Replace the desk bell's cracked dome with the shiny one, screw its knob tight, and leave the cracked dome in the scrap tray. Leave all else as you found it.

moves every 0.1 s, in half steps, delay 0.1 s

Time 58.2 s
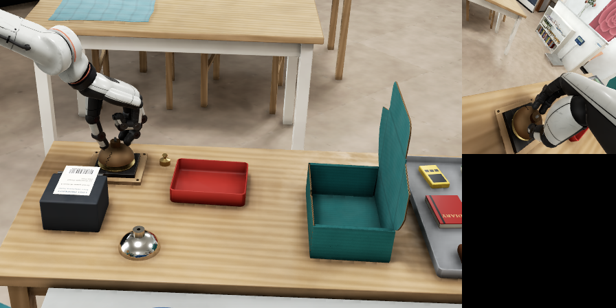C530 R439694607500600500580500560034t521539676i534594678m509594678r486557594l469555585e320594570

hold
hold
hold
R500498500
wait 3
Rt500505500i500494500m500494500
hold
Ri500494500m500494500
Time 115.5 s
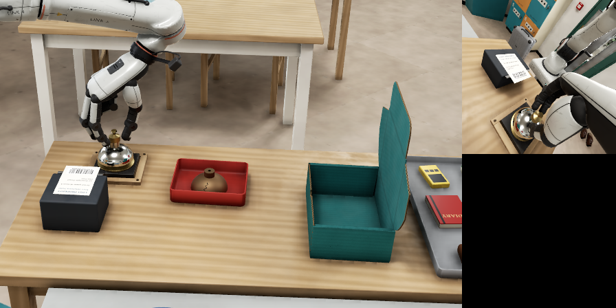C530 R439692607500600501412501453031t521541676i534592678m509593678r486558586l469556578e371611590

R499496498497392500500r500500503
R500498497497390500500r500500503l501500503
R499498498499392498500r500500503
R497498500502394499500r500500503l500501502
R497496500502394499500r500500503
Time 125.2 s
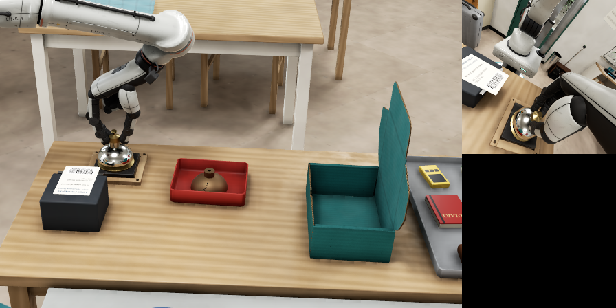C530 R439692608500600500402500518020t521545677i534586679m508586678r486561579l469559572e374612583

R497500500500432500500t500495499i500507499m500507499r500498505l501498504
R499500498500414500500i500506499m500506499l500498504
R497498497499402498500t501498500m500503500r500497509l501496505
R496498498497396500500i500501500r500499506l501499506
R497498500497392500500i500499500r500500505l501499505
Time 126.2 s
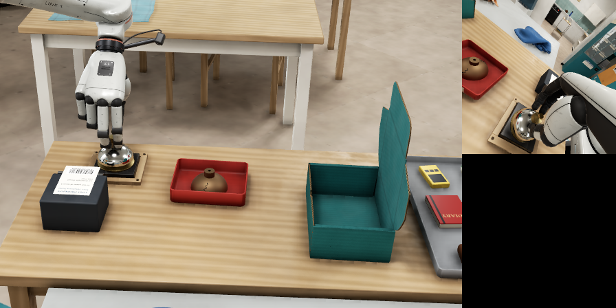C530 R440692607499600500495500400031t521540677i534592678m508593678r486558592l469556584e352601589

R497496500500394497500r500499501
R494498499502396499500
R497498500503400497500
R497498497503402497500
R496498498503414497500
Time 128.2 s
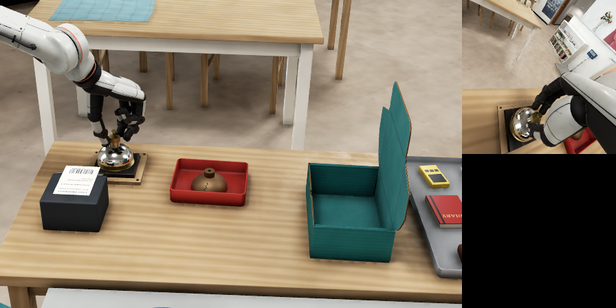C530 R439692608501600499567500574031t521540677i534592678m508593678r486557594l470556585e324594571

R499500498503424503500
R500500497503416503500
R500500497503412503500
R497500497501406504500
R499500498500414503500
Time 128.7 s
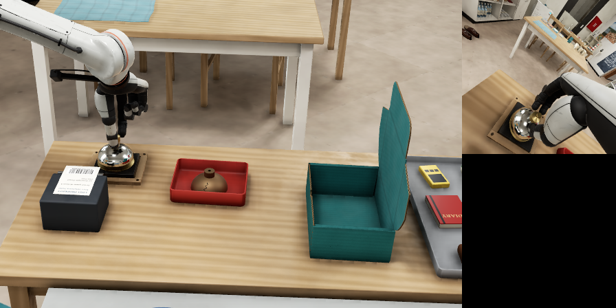C530 R439692608502600500490500600031t521540677i534592678m508593678r486557594l470556585e346597571

R499502498500428503500
R499500498499450506500
R499500498498476504500
hold
hold
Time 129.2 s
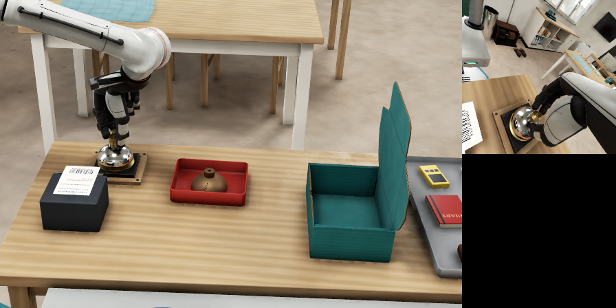C530 R439692608501600501445500584031t521540677i534592678m508593678r486557594l470556585e362603574

hold
hold
R497498497500502500500t500503500i500498500m500498500
R497498497500504500500t500505500i500495500m500495500
R497498497500504500500t500505500
R499498498500504500500t500505500i500495500m500495500
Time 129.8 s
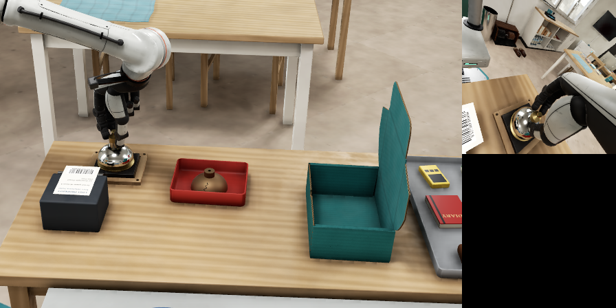C530 R439692607500600500446500584026t522543677i534590678m508590678r486557594l470556585e362603574

R499498498500504500500t500505500i500495500m500495500
R496498498500504500500t500499500i499500500m501495500
R496500498500504500500i499500500m501495500
R497500497500508500500t500506498i499496499m500498499
R499498498500526500500t501515496i499493498m499496497r500501497l500500497
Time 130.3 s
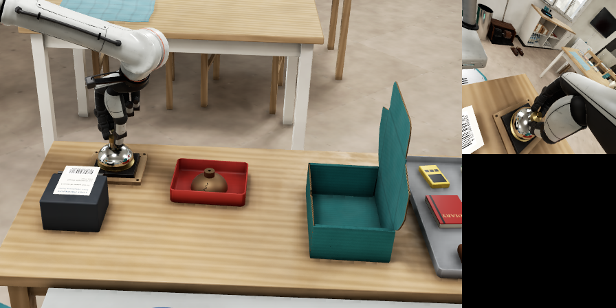C530 R439692607500600500449500586020t521545677i534587678m509584679r486557594l470556585e361603574

R499498498500548500500t502521494i499490497m499493496r500500496l501500496
R499498498500572500500t503522494i499490497m499491496r500500496
R497498500499588498500r500500496l501501496
R497498500500592497500i498490497r500500496
R497498500500590497500m500493497r500501496l501501497
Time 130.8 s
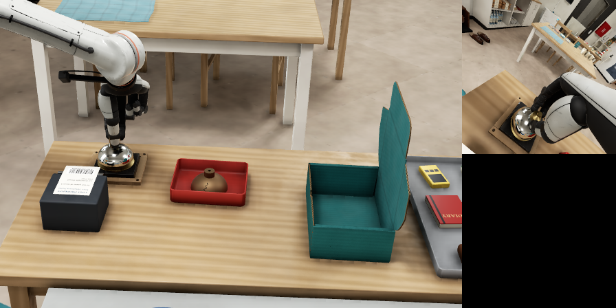C530 R439692607498600499490500600015t521548676i534585678m508583677r486557589l470556581e348598572

R497498500499584496500r500501496l500501497
R498498501499576496500
R498498501499568496500r499501496l500501497
R498500501499558496500
R498500501497552497500t504521493r499501497l500501497
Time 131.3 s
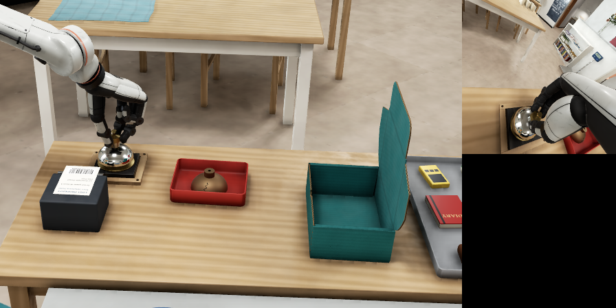C530 R439692607498600500568501573015t520547677i534584678m508582677r486558583l470558575e325594571

R500500500499546498500
R500500500499542498500r500502498l500501499
R500500500499540498500
R500500500499536498500
R500500500497536500500
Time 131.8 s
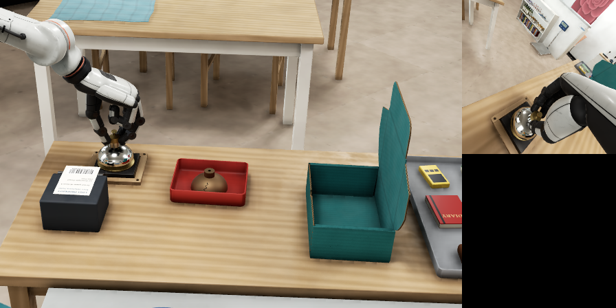C530 R439692607499600501593500537015t520547676i534584678m508583677r486560580l469559572e316594569

R500500500497536500500t505521493i497490496r499501499
R501500502497538500500
R502500499497542500500
R502500499497544500500
R502500499497552500500
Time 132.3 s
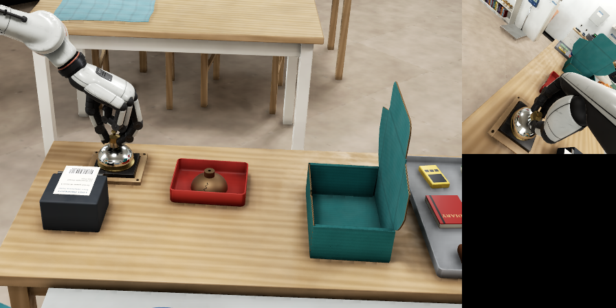C530 R439692607499600501600501502015t521547676i534585678m508582677r485561579l469559572e315594568

R503500500497560500500
R503500500496576498500
R503500497497590500500
R503500497496598501500
R503500497496600501500
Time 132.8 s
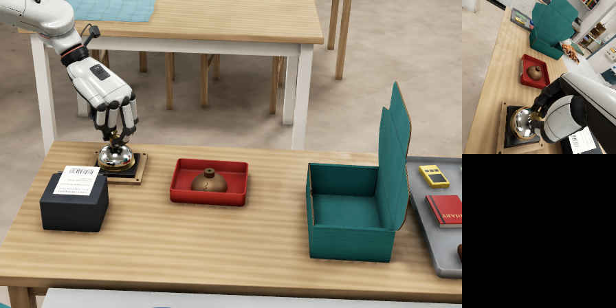C530 R439692608501600502581501441015t521547676i533585678m508582677r485561579l469559572e325594572

R502500499497596503500
R502500499497590503500
R503500497497580503500
R502498496498570501500
R502498496498558501500
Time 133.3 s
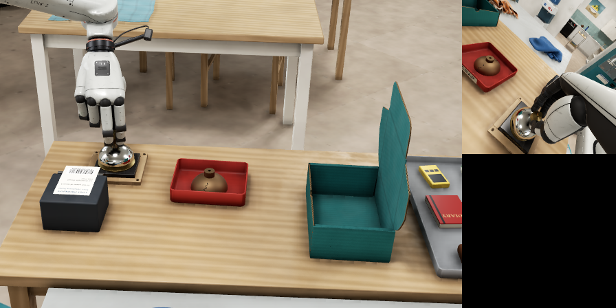C530 R439692608501600500508500400015t521547676i533585678m508582677r485561579l469559572e348599587

R502500496500550503500
R500500497500544503500
R499498496498538501500t507521494r500501500
R499498496500538500500
R499498496500538500500
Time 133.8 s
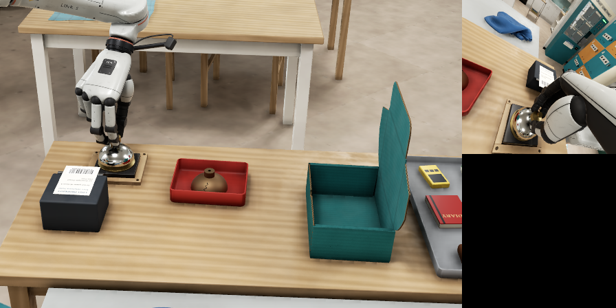C530 R439692608500600500466500406015t520547676i533584677m508583677r485561579l469559572e359605592

R499498496500538500500
R499498496500536500500
R499498496500538500500
R499498496500538500500
R499498496501536502500
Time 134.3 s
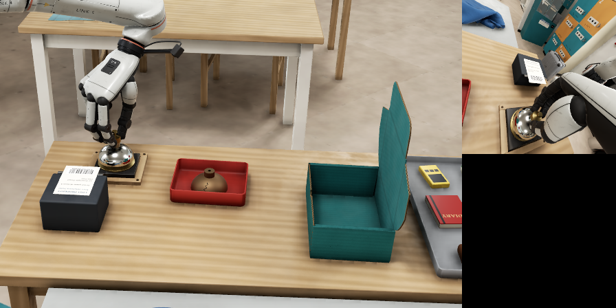C530 R439692608501600500433500426015t520547677i533584677m508583677r485561580l469559572e366608592

R499498496501538502500
R499498496500538500500
R499498496500538500500
R497498497500538500500
R497498497500538500500t509521494
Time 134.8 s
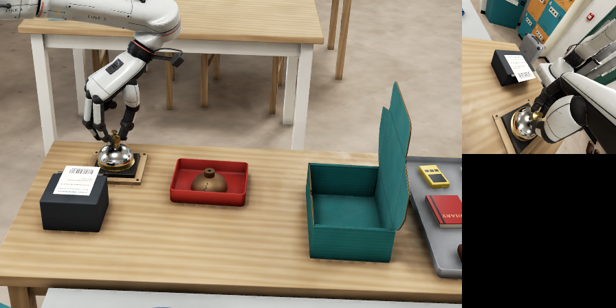C530 R439692608500600500412500453015t519548676i533584677m508584678r485561580l469559572e372611590

R497498497500532500500
R499498498500490500500t512521493i498490497
hold
R497498497
hold
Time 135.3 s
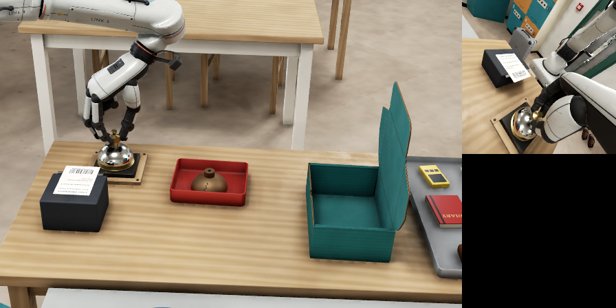C530 R439692608500600500408500461015t520548676i534585678m508584678r485561580l469559572e373612590

hold
R499498496500508500500t510523493i497488496m500490496
R497498497500516500500t510525492i497487496
R497498497500524500500t511525491m500489495
R499498498500528500500t511526491
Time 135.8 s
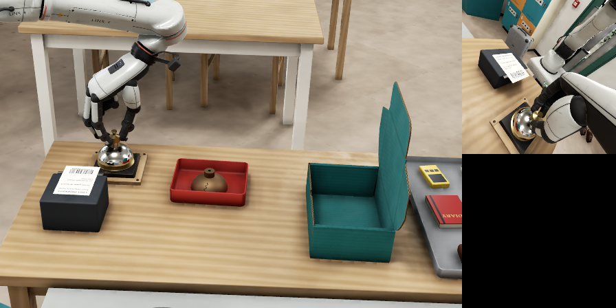C530 R439692608500600500406500465015t520548676i534584678m508584678r485561580l469559572e373612589

R499498498500530500500t512526491
R497498497500526500500i497487495
R497498500502516499500t504525492m499488495
hold
hold
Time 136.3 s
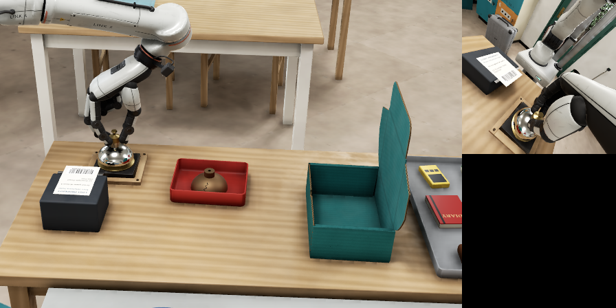C530 R439692607500600499401500486014t526548676i533583677m508585678r485561580l469559572e374613587

R499498498500500500500
Rt503524491i498489496
hold
hold
R496498501t502521493i498491497m500489495
R497498503502500499500t501509498i499496499m500495498
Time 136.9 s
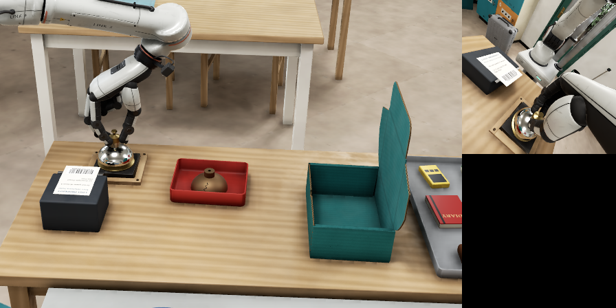C530 R439692607500600499401500485014t525549676i534582677m508585678r485561580l469559572e374613587

R497498503502498499500t500499500i500501500m500501500
R497498503501496502500i500501500m500501500
Rt500499500i500501500m500502500
R497496500500496500500t500499500i499501500m500502500
R499482498500484500500t500496500i499504500m500504500r500500501l500500501
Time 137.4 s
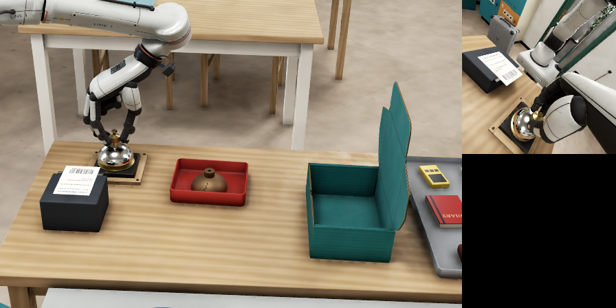C530 R439692608500600500401500483019t525546677i534585678m508587678r485561580l469559572e374613588

R499468498500470500500t498490500i499511500m500509500r500500504l499500504
R499458498502452499500t497485499i500519499m501514500r501499506l500497507
R497452500502436499500t497484500i500518500m501516500r501498505l500498504
R497450497499432498500i500510500r500495506l502497505
R497452497497430500500t499495500r500496506l502498504
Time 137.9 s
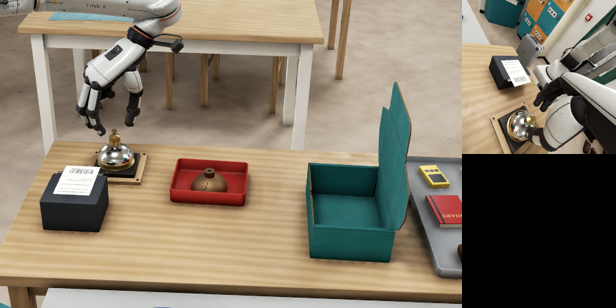C530 R439682608500600501417501444055t522529677i533606678m509605678r486559586l468557578e370610590

R499452498498430501500l502498504
R499452498500434500500r500500503l501500503
R497454497499446498500r500501502
R497460497499462498500
R497476500499480498500r500501502l500500501
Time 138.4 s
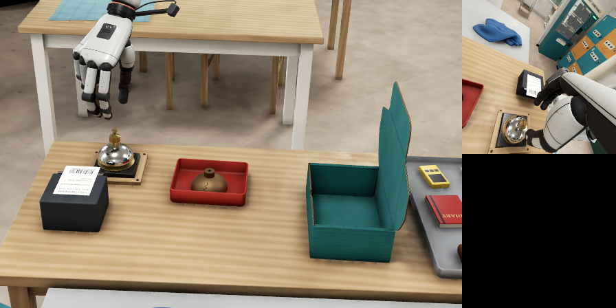C530 R439671608500600501458501409060t521526677i533607678m509607678r486556592l470555584e358604590

R499492498
R499500498500500500500
hold
hold
hold
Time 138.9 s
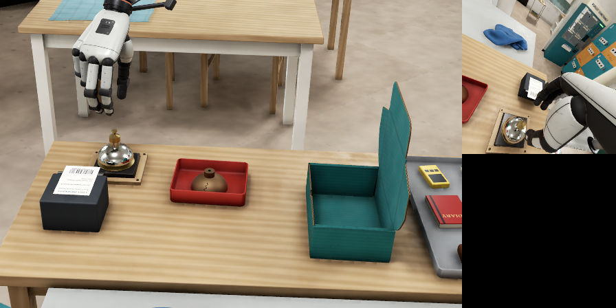C530 R439669608500600500466500406060t521526677i533607678m509607678r486557594l470555585e356603590

hold
hold
hold
hold
hold
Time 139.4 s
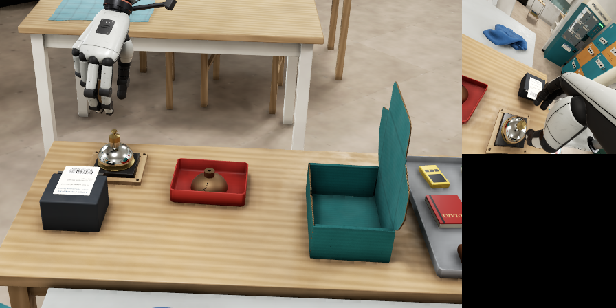C530 R439669608500600500466500406060t521526677i533607678m509607678r486557594l470555585e356603590

hold
hold
hold
hold
hold
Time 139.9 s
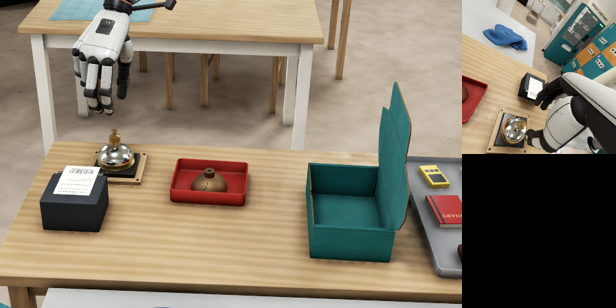C530 R439669608500600500466500406060t521526677i533607678m509607678r486557594l470555585e356603590

done
